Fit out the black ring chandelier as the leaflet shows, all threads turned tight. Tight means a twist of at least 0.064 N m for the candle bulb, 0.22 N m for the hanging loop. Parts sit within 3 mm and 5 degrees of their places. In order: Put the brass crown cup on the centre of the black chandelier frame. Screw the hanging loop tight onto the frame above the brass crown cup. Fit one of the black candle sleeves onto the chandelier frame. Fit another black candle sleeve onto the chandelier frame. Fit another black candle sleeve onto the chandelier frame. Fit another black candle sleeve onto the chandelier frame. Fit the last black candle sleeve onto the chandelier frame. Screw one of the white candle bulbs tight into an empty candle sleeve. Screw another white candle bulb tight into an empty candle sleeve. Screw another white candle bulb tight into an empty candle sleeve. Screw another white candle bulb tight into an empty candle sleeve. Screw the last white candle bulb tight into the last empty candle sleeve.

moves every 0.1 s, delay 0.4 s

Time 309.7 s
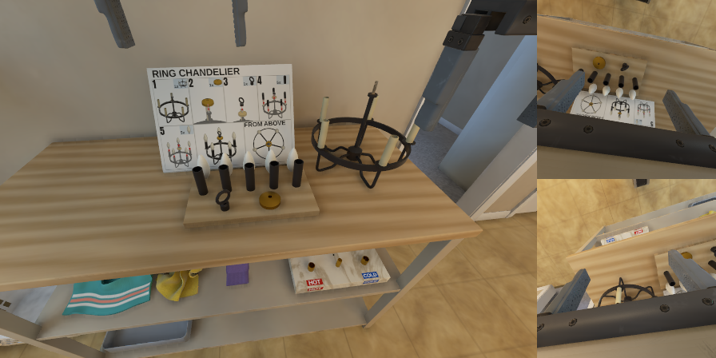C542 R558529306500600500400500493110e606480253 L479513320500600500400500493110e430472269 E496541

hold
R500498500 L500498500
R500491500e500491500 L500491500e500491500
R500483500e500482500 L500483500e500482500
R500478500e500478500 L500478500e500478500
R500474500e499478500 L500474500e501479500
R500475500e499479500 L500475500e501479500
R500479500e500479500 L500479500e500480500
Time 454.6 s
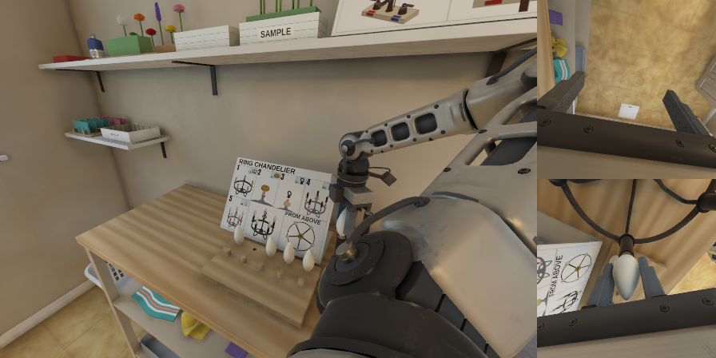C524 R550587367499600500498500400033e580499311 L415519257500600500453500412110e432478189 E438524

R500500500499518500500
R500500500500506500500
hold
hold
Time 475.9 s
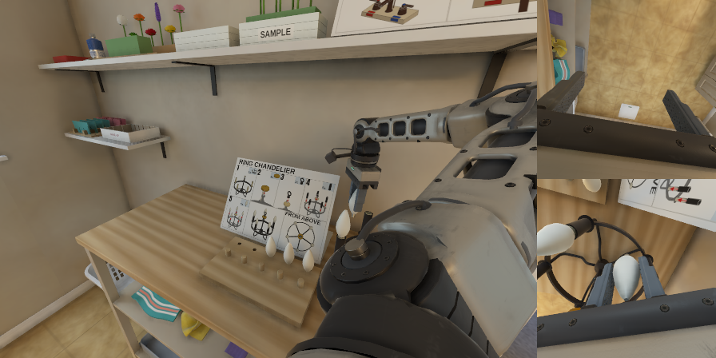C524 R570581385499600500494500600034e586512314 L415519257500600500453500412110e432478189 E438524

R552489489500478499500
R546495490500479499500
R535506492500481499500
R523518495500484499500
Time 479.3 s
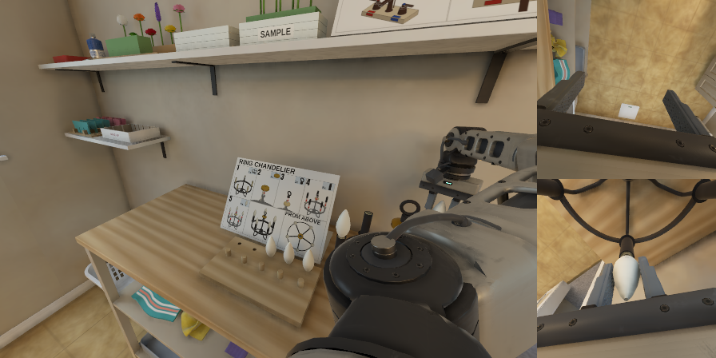C524 R616586375499600499449501586034e593523308 L415519257500600500453500412110e432478189 E438524

R500501501499554500500
R500501501499554500500e498497503
R500501501499555500500
R500501501499555500500
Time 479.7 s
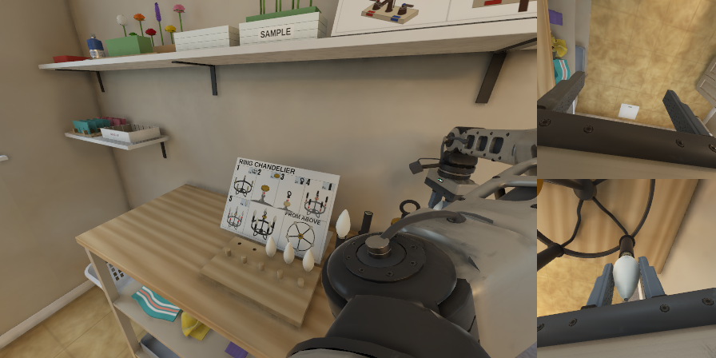C524 R616586376499600500528501596034e591520309 L415519257500600500453500412110e432478189 E438524

R500502500499554500500
R500502500499554500500
R500502500499554500500
R500502500500554500500
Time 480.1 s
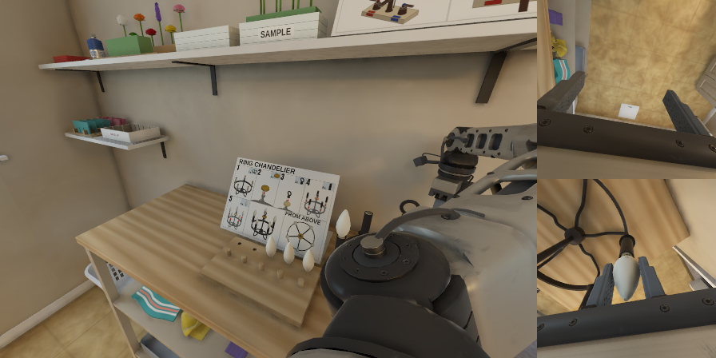C524 R616586376499600500590501544034e590518310 L415519257500600500453500412110e432478189 E438524

R500502500500555500500
R500502500499555500500
R500502499499554500500e495494505
R500502499499554500500
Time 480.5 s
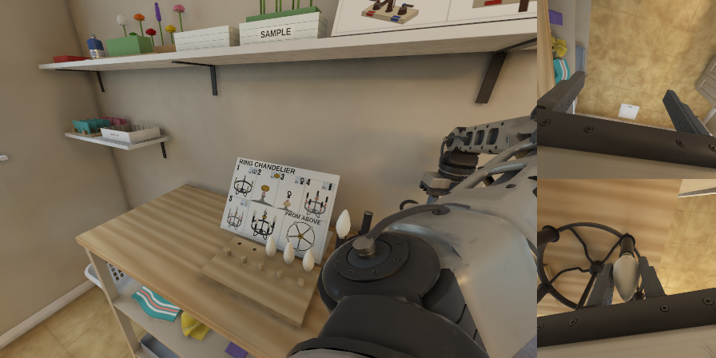C524 R616586376499600500593501463034e588513312 L415519257500600500453500412110e432478189 E438524

R500502499499555500500
R500502499499555500500
R500502499499554500500
R499502499499554500500
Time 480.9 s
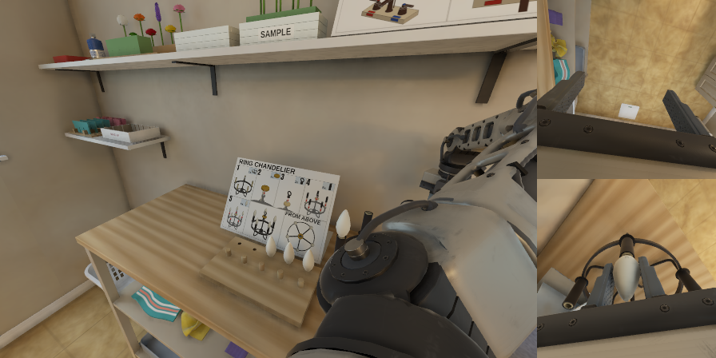C524 R616586376500600501535501406034e585510314 L415519257500600500453500412110e432478189 E438524

R499502499499554500500
R499502499499554500500e492496509
R499502499499554501500
R499502499499554501500
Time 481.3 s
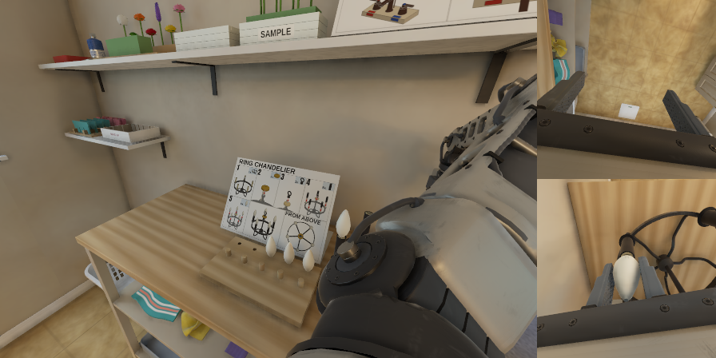C524 R616586375500600501454501411034e581506317 L415519257500600500453500412110e432478189 E438524

R499502499498553500500
R499502499498544500500
R499502500499533501500
R499502500500518500500
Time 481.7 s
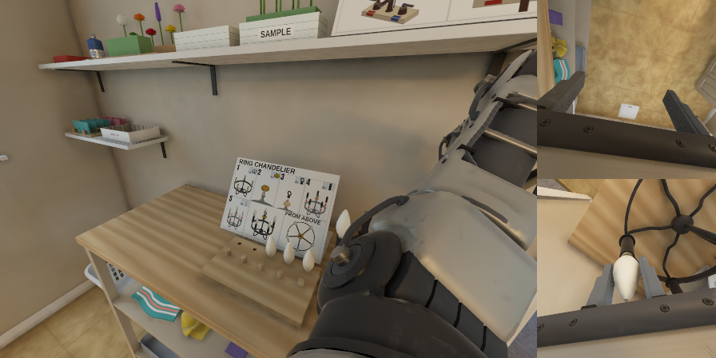C524 R616586375500600501403501475034e576504321 L415519257500600500453500412110e432478189 E438524

hold
hold
R500500500500500500500
hold
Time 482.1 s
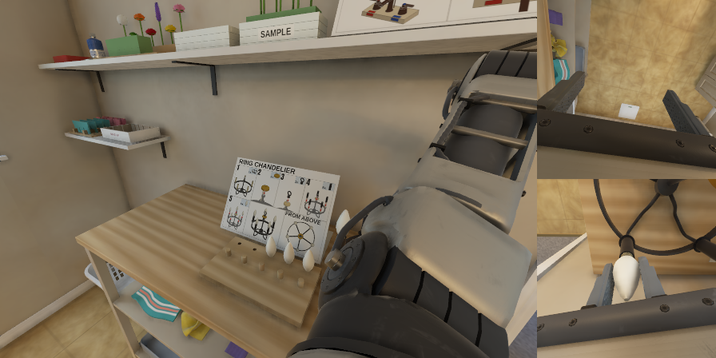C524 R616586375500600499406500534034e573503325 L415519257500600500453500412110e432478189 E438524

hold
hold
R500500500500499500510
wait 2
R500501500500490501500
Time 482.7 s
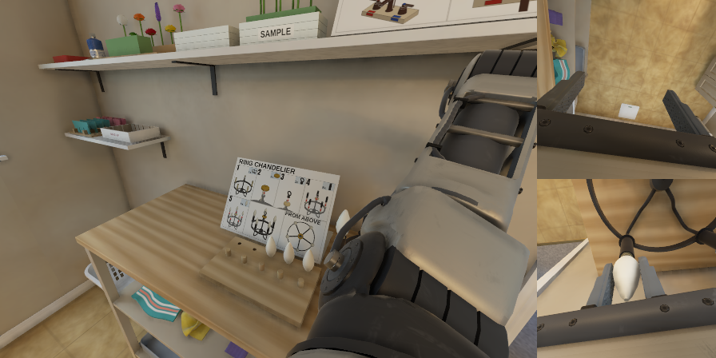C524 R616586375500600499407501536034e573503325 L415519257500600500453500412110e432478189 E438524

R500501500500477501500
R500501500500463501500
R500500500501452500500
R500500500501447500500
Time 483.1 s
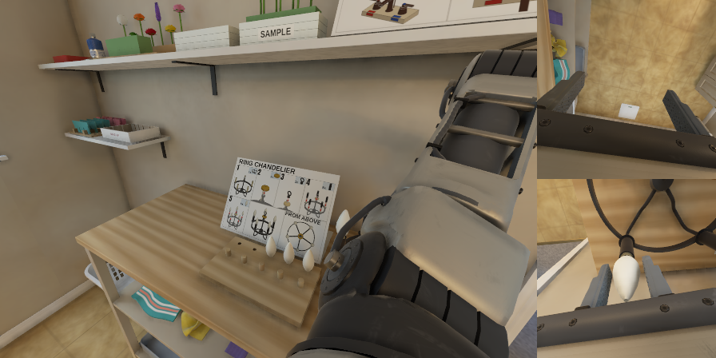C524 R616587375500600499404500529044e573503324 L415519257500600500453500412110e432478189 E438524

R500500500500446500500
R500500501500446500500
R501500500500447501500e512508488
R500500500500447501500
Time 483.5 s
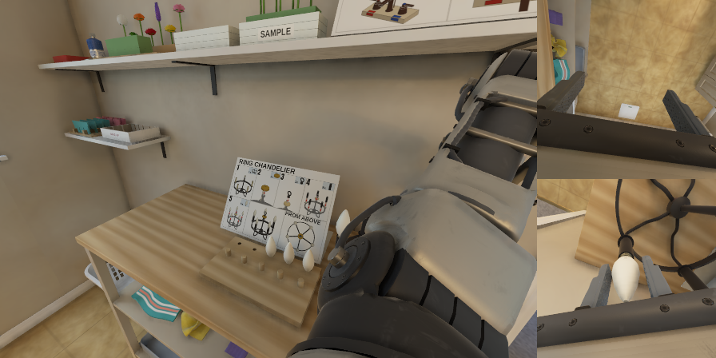C524 R616587375500600500407500463044e577504321 L415519257500600500453500412110e432478189 E438524

R500500500501446500500
R500500500501446500500
R500500500500446500500
R500500500500446500500
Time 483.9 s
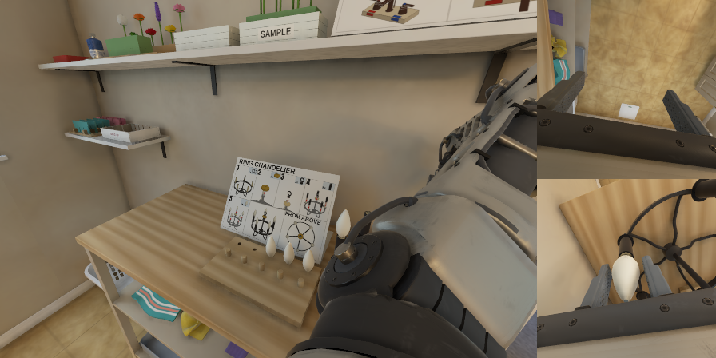C524 R616587375499600499464499407044e582508317 L415519257500600500453500412110e432478189 E438524

R500500500501446500500
R500500500501446500500
R500500500500446500500
R500500500500447500500e507510494
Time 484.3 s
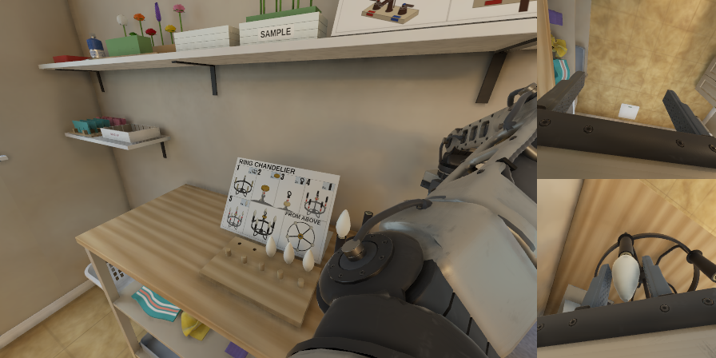C524 R616587375499600499545500411044e585511314 L415519257500600500453500412110e432478189 E438524

R500500500500447501500
R500500500500446501500
R500500500501446500500
R500500500501446500500
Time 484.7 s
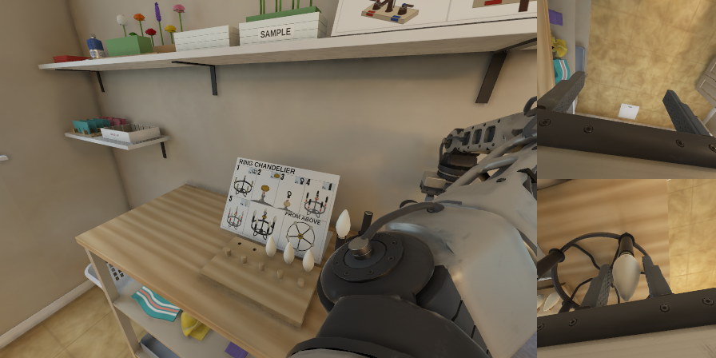C524 R616587375500600500596500473044e588514311 L415519257500600500453500412110e432478189 E438524

R500500500500446500500
R500500500500454500500
R500501500500465500487
R500500500500480500500
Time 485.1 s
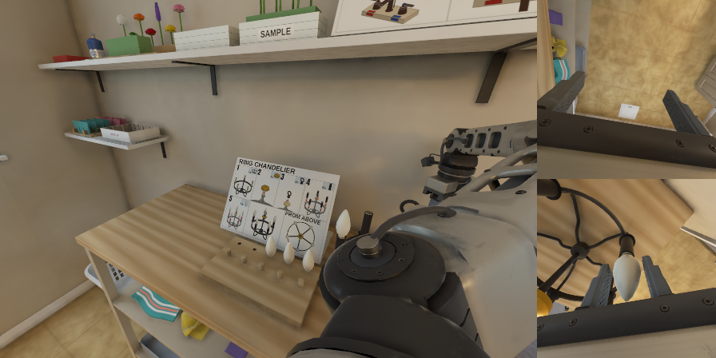C524 R616587375499600500585501552044e591518309 L415519257500600500453500412110e432478189 E438524

R499500500500493501500
hold
hold
hold
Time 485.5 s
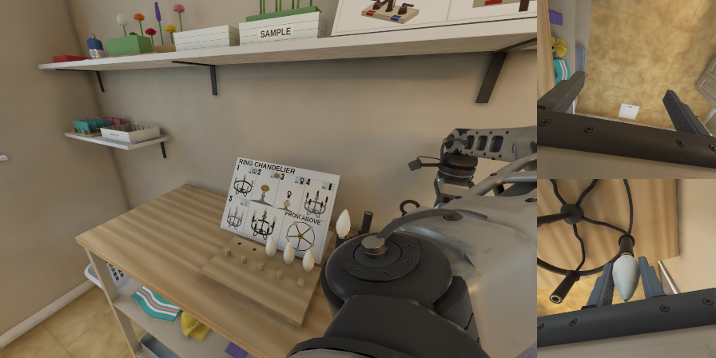C524 R616587375500600500546500589033e591520309 L415519257500600500453500412110e432478189 E438524

R499500500500513500500
R499500500500527500500e500499500
R499500500499540500500
R499500500499549500500
R499500500500553500500
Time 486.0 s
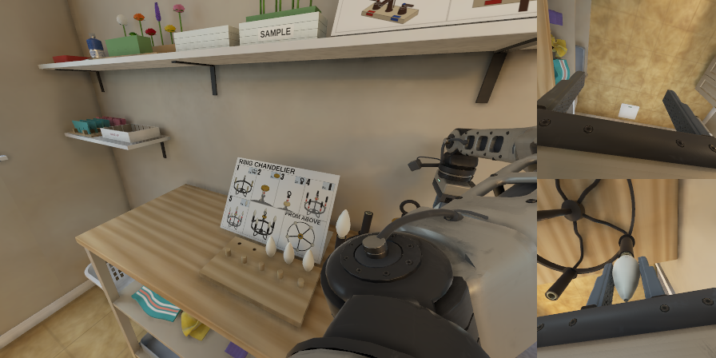C524 R616587375499600500548500588033e591519309 L415519257500600500453500412110e432478189 E438524

R499500500500554500500
R499500500499554500500
R499500500499554500500
R499500500500554500500
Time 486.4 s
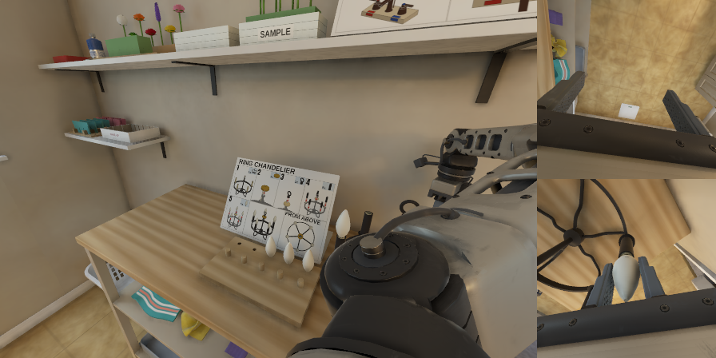C524 R616587375499600500591501541033e590517309 L415519257500600500453500412110e432478189 E438524

R500500500500554500500e495493504
R500500500499554500500
R499500500499554500500
R500500500499554500500
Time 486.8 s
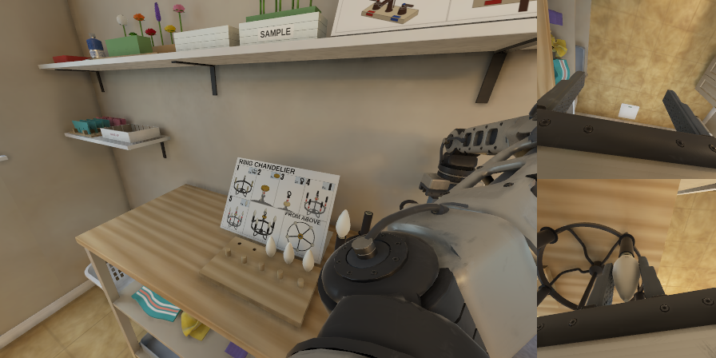C524 R616587375499600500592501461033e588513312 L415519257500600500453500412110e432478189 E438524

R500501500499554500500e493494506
R500501500499554499500
R500501499499554499500
R500501499499554500500
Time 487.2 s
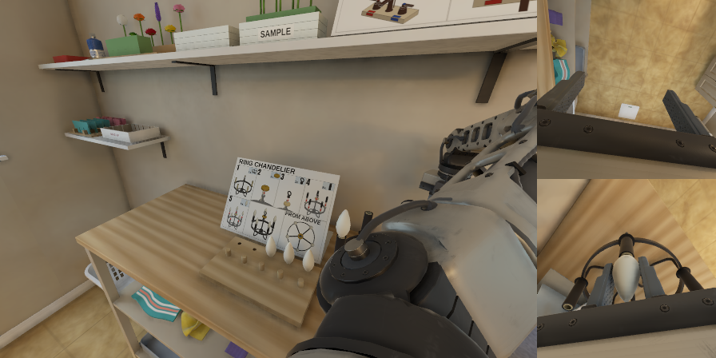C524 R616587375499600500533500406033e585510314 L415519257500600500453500412110e432478189 E438524

R499501499499554500500
R499501499499554500500e492496509
R499501499499554500500
R499501499499554500500
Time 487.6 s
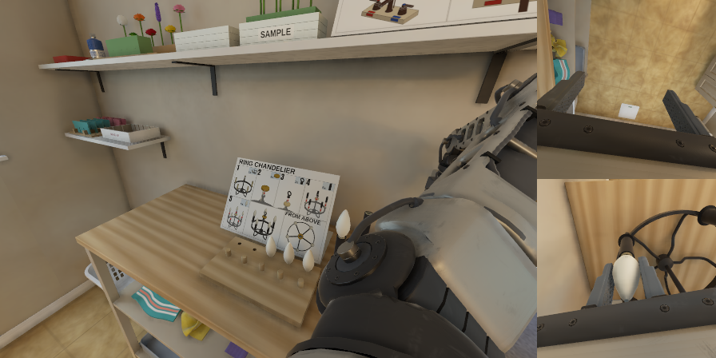C524 R616587375500600500453500412033e581507318 L415519257500600500453500412110e432478189 E438524

R499501499499552501500
R499501499499543501500
R499501499499532500500
R499500499499518500500
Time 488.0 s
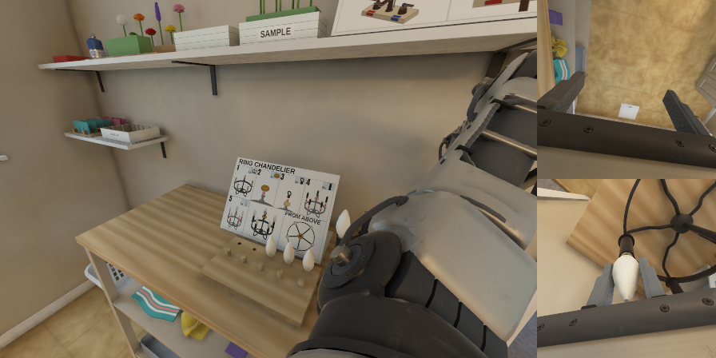C524 R616587375500600500403500476033e576504322 L415519257500600500453500412110e432478189 E438524

hold
hold
R499500499500499501510
hold
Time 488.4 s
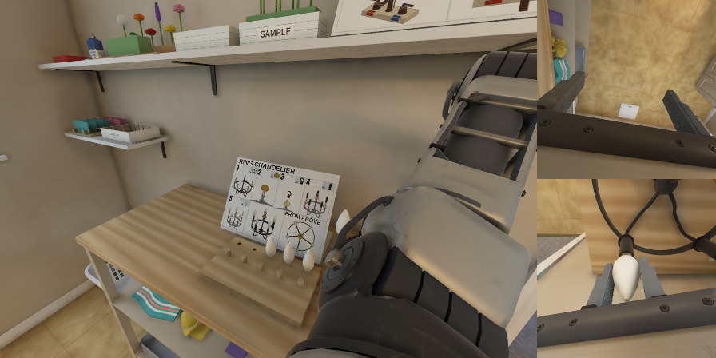C524 R616587375500600500406500534033e573503325 L415519257500600500453500412110e432478189 E438524

hold
hold
R500500501500497500500
R500500501500487500500
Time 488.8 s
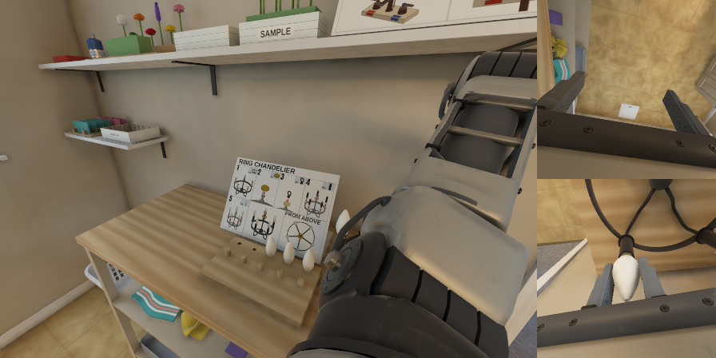C524 R616587375499600500407499536043e573503325 L415519257500600500453500412110e432478189 E438524

R500500500500474500500e507502494
R501500500500461500500
R500500500500451500500
R500500500501447500500
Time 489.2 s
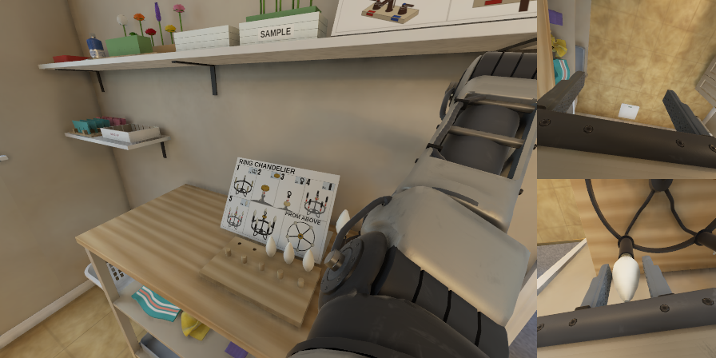C524 R616587375499600500405499531043e574504324 L415519257500600500453500412110e432478189 E438524

R500500500501446500500
R500500500500446500500e512507489
R500500500500446500500
R501500500501447500500
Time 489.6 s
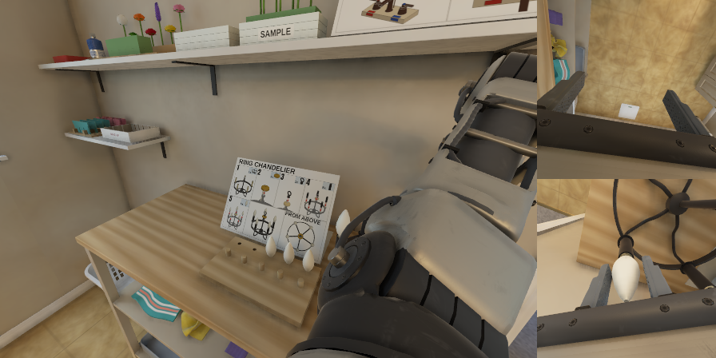C524 R616587375499600499405499469043e578505320 L415519257500600500453500412110e432478189 E438524

R500500500500447500500
R500500500500446500500
R500500500501446500500
R500500500501446501500
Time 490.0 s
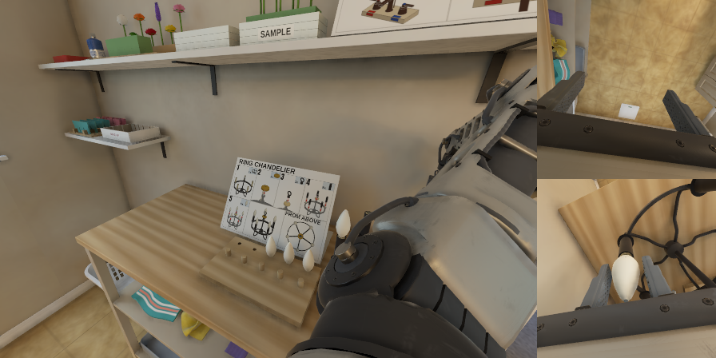C524 R616587375499600500459499409043e583508316 L415519257500600500453500412110e432478189 E438524

R500500500500446500500
R500500500500446500500
R499500500500446500500
R500500500500446500500e507511494
